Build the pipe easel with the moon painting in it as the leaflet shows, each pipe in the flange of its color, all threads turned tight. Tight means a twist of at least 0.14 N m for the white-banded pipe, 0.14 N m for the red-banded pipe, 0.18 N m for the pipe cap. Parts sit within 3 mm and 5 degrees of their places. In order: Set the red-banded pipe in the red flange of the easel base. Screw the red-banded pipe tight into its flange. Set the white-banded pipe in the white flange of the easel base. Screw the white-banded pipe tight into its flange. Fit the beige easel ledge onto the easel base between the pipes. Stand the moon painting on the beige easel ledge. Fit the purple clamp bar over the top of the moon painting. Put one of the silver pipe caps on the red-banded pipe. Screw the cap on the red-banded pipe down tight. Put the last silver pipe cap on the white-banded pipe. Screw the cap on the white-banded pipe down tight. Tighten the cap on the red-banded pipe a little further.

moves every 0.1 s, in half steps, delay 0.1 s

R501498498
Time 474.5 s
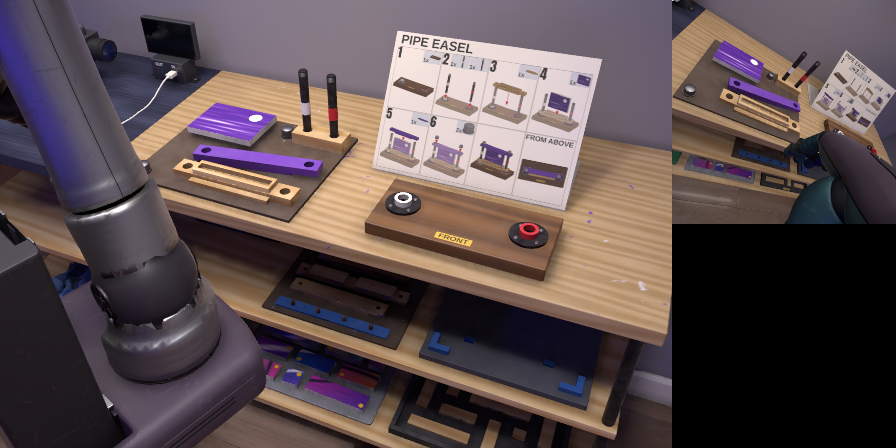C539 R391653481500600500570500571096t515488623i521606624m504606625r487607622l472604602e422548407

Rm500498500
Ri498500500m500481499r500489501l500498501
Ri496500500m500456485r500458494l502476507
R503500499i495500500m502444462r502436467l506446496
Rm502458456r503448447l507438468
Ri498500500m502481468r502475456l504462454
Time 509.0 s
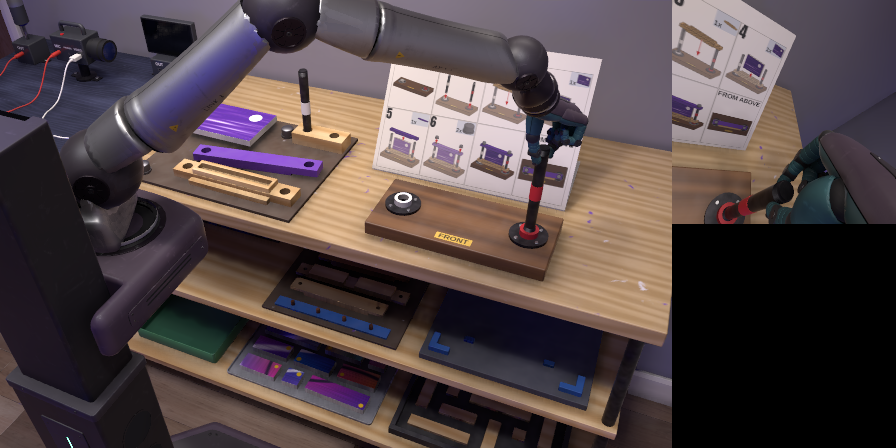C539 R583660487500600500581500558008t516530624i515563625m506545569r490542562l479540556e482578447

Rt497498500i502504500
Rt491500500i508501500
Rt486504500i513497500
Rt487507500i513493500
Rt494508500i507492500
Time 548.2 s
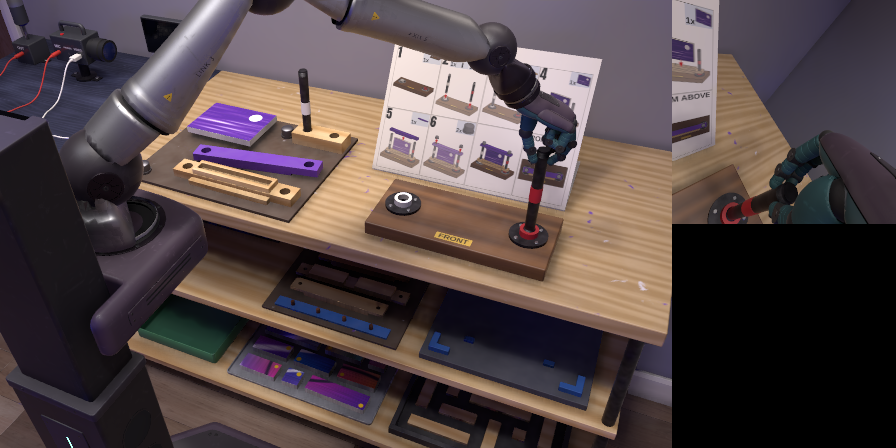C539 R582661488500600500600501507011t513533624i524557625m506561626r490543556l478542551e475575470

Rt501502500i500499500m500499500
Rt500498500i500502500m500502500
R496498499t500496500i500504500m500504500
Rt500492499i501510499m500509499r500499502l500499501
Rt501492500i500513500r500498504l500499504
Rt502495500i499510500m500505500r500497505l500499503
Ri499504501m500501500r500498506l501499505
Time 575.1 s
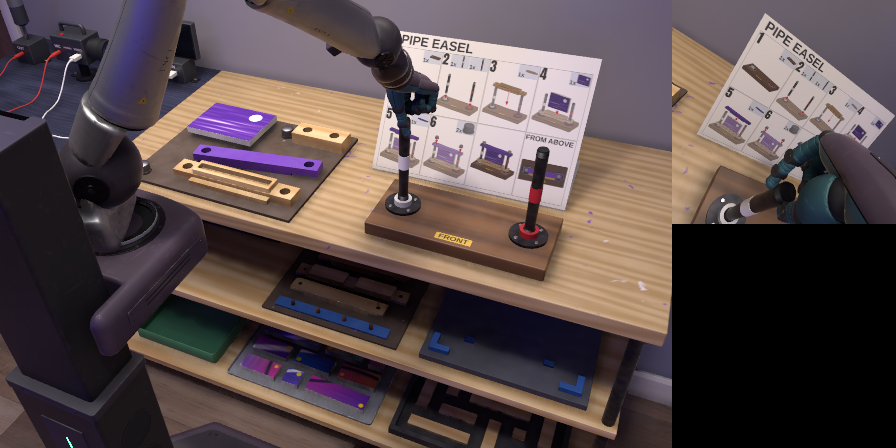C539 R526660514500600500559500581000t503536625i528555625m506545569r490542562l478540556e457556447

Ri495491496
Rt513511497i494490495
Rt513513496
Rt514514495i495488494
Ri496487495
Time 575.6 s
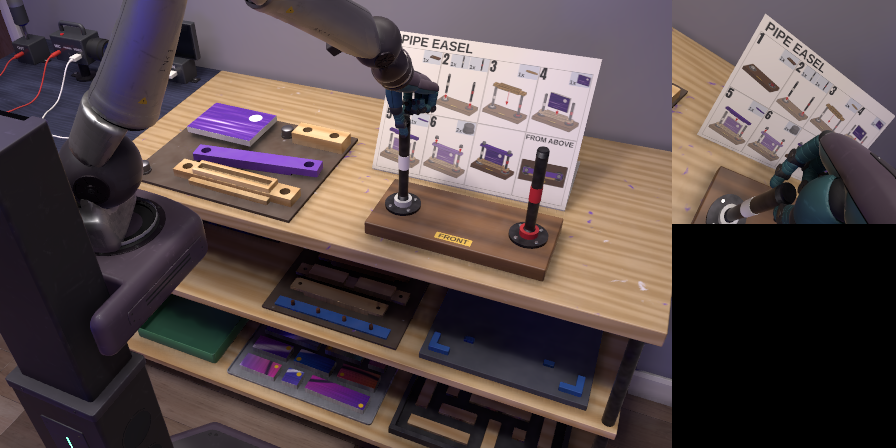C539 R526660515500600500559500581004t507532625i523558626m506545569r490542562l478540556e457556447

Rt511516494
Ri498485495
Rt503500500i497502500
Rt502497500i498504500
Rt501496500i500505500
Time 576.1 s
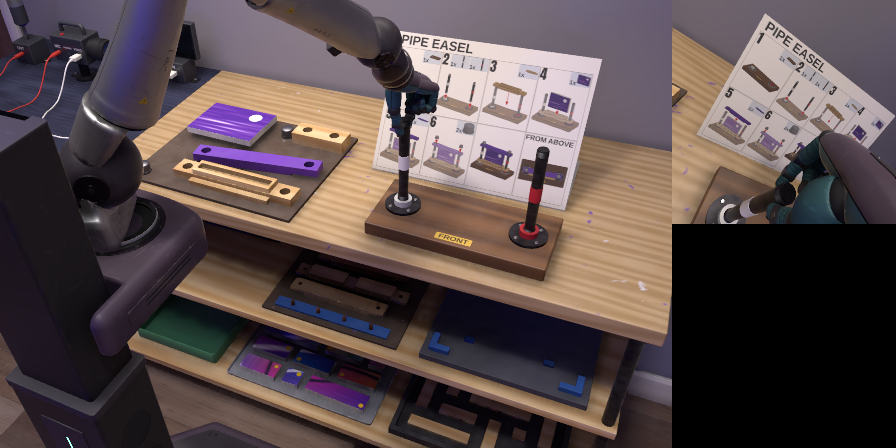C539 R526660515500600500559500581008t515530625i516561626m506545569r490542562l478540556e457556447

Rt497497499i504503499
Rt490501500i509500500
Rt486505500i513495500
Rt487507500i512493500
Rt495509499i505492499
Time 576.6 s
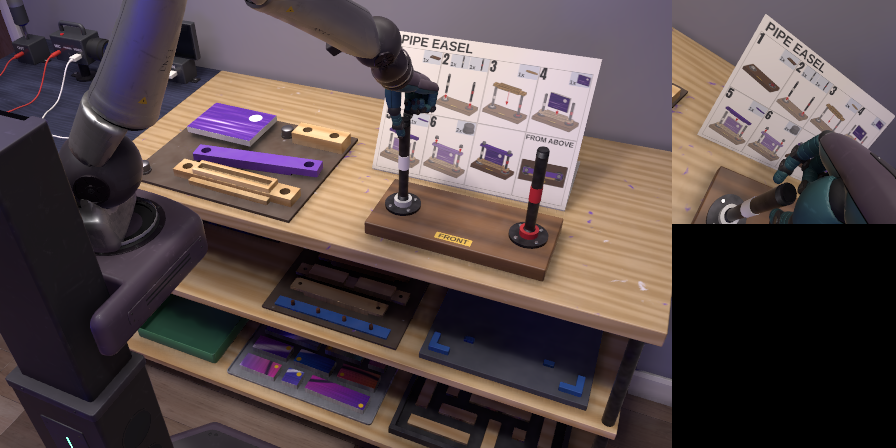C539 R526660515500600500559500581011t507528625i524564626m506545569r490542562l478540556e457556447

Rt505512499i497489498
Rt511514498i492485496
Rt514510499i493489496
hold
Rt513509498i495491496
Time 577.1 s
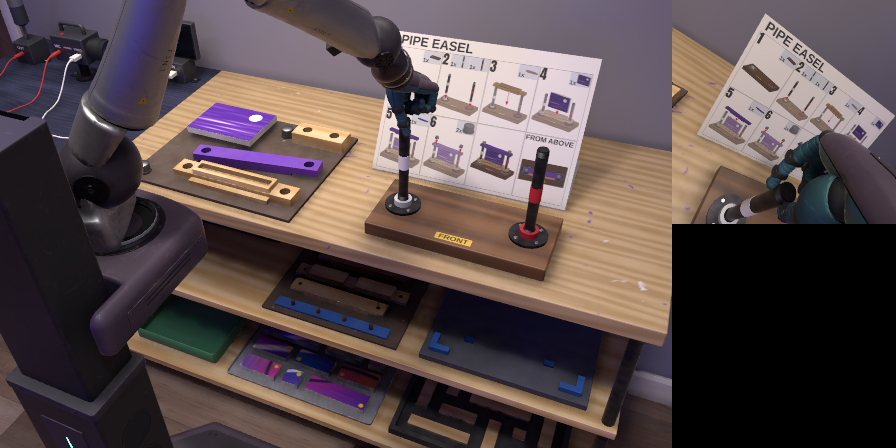C539 R526660515500600500559500581000t503536625i527555625m506545569r490542562l478540556e457556447

Rt513511497i495490495
Rt513512496i495489495
Rt513514495i495489494
Ri495488495
Rt512516495
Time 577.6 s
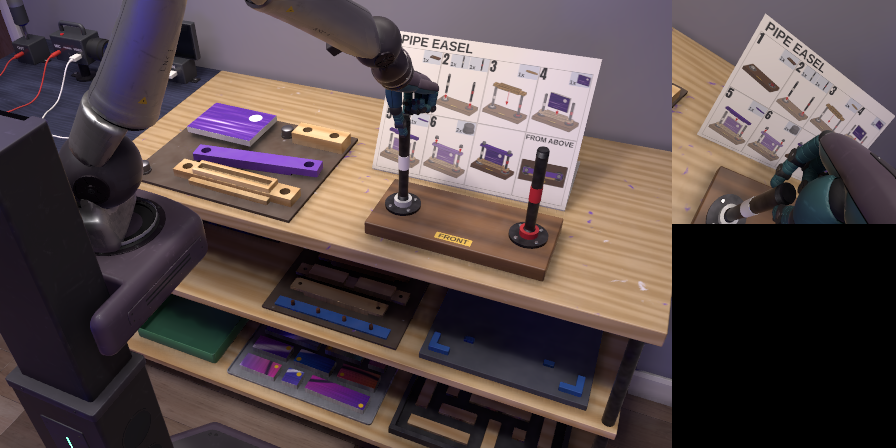C539 R526660515500600500559500581005t508532625i522559626m506545569r490542562l478540556e457556447

hold
Rt504500500i497501500
Rt502498500i498503500
Rt501496499i498505499
Rt499497499i502503499
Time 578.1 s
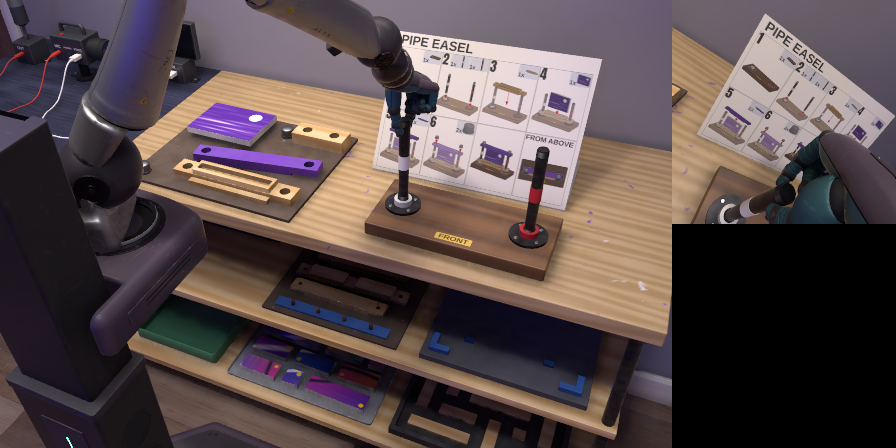C539 R526660515500600500559500581009t515529625i516563626m506545569r490542562l478540556e457556447

R499500497t492499499i507501500
Rt487503500i512497501
Rt486507500i513493500
Rt492508500i508492499
Rt502511499i500490498
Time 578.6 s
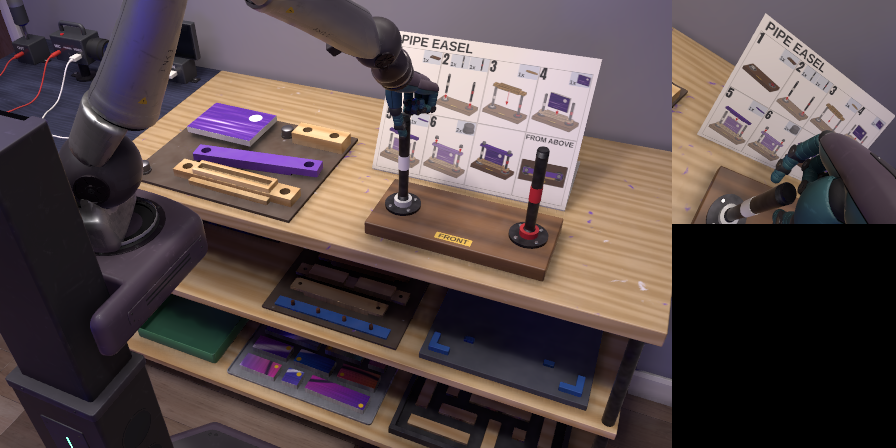C539 R526660515500600500559500581009t504529624i527563626m506545569r490542562l478540556e457556447

Rt510513499i494487497
Rt512514498i492486496
Rt513509499i494490497
Ri494491496
Rt513510497
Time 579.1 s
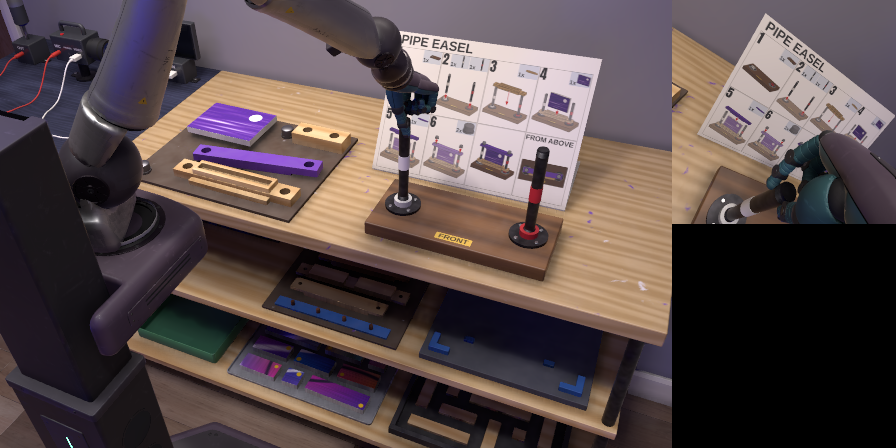C539 R526660515500600500559500581000t504536625i527555626m506545569r490542562l478540556e457556447

Rt513512497i494490495
Rt513513495
Rt513514495i495488494
Ri496487494
Rt510516494
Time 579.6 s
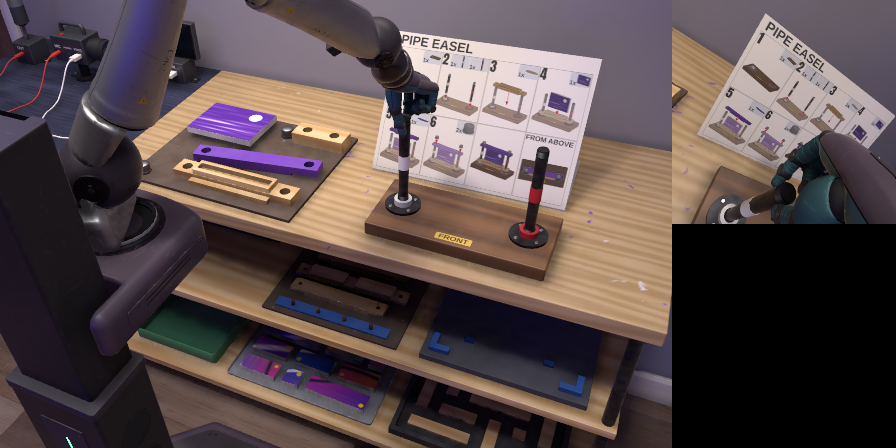C539 R526660515500600500559500581006t510531625i521560626m506545569r490542562l478540556e457556447

Ri499485495
Rt502499499i498502500
Rt500496500i498505500
Rt499496500i500505500
Rt494498500i505503500
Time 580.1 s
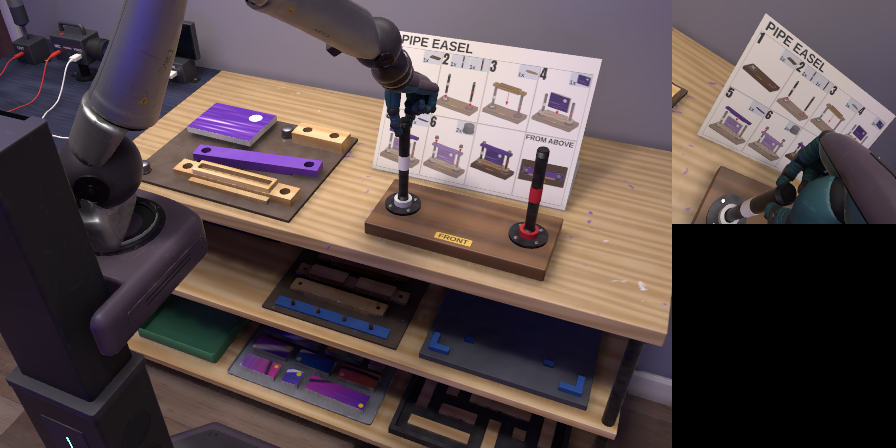C539 R526660515500600500559500581010t517529624i515563626m507545569r490542562l478540556e457556447

Rt489501500i511499500
Rt485506500i513494500
Rt489508500i510492500
Rt497509500i503491499
Rt507512499i496488497
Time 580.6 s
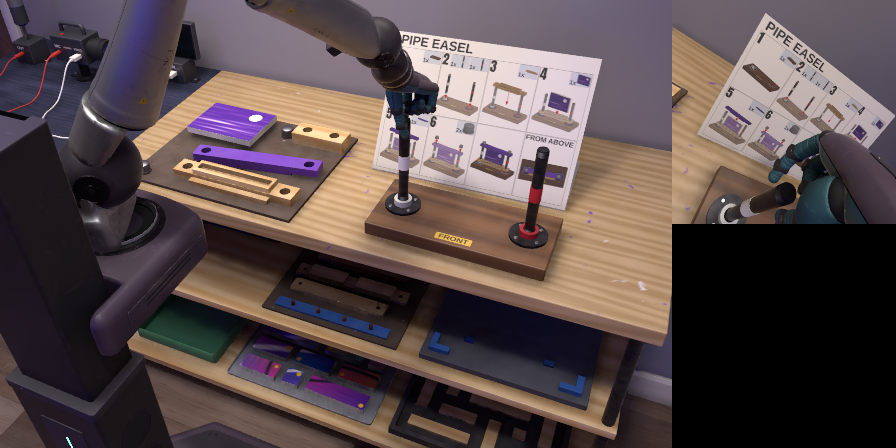C539 R526660515500600500559500581006t502531625i529561626m506545569r490542562l478540556e457556447

Rt512514498i492485495
Rt514509499i494490497
hold
Rt513509498i494490496
Rt513511497i494489495
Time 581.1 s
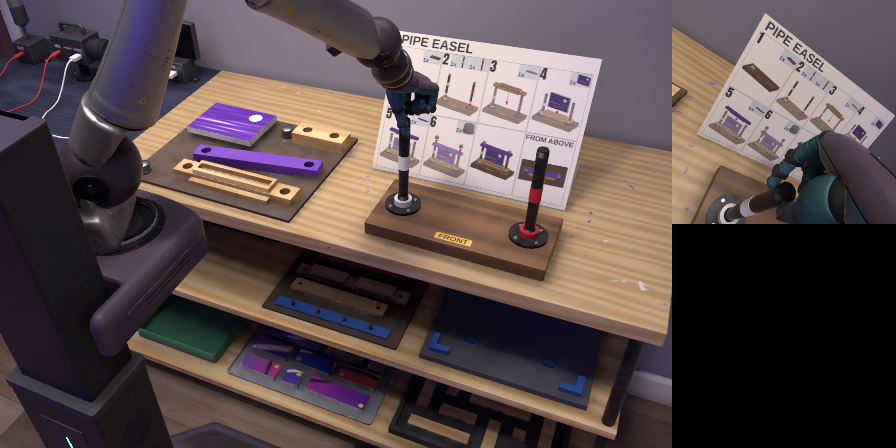C539 R526660514500600500559500581001t505535625i527556626m506545569r490542562l478540556e457556447

Rt513512496
Rt513514495i495488494
Ri495487494
Rt511516494
hold
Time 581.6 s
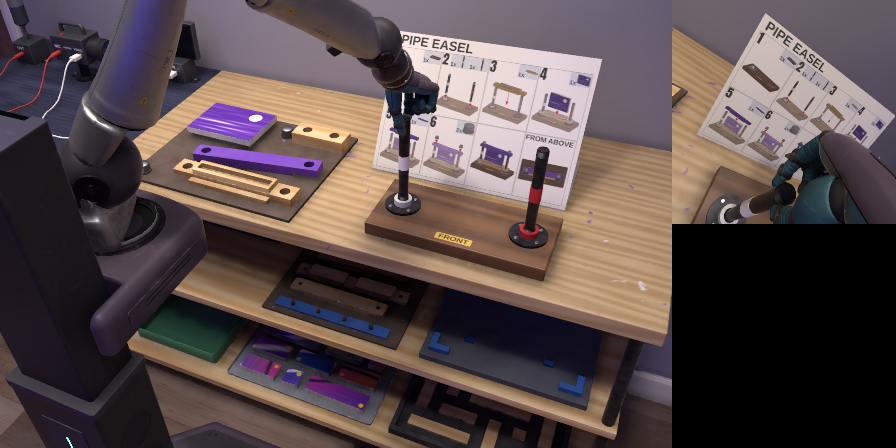C539 R526660515500600500559500581006t511531625i520560626m506545569r490542562l478540556e457556447

Rt503500499i498501500
Rt501497500i498504500
Rt500496500i498505500
Rt497497500i502503500
Rt491500500i508500500
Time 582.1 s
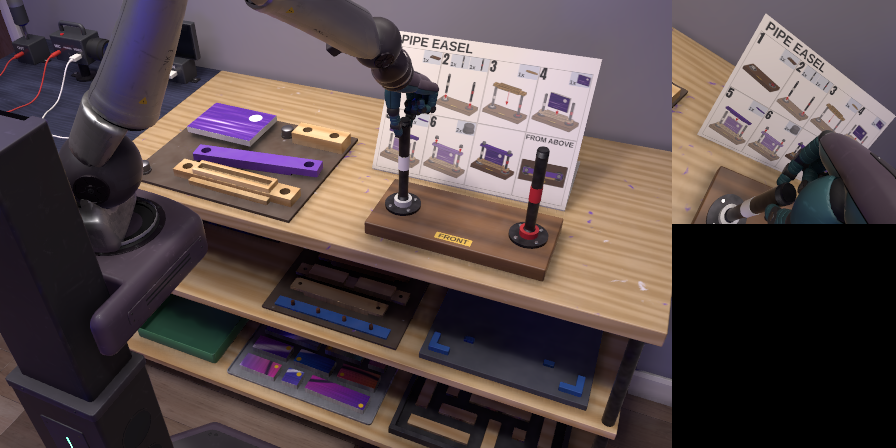C539 R526660515500600500559500581011t516528625i515564626m507545569r490542562l478540556e457556447

Rt486504500i513496500
Rt487507500i513493500
Rt494509499i507492499
Rt503511499i498490498
Rt511514498i493486496
